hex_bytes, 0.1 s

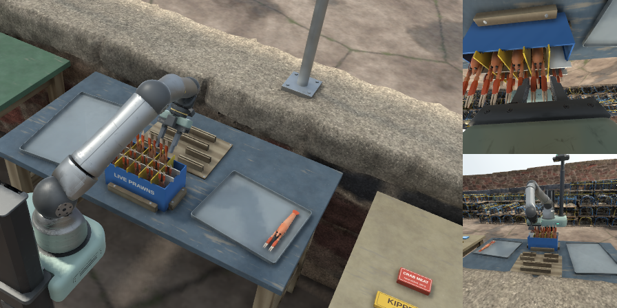R -105 1209 1350, -30 77 -56, 89 1 -46, 43. Base. Camera 1401, 7 67 74, 99 -11 0

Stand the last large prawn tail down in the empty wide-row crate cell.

8008008008008008009C7800800800
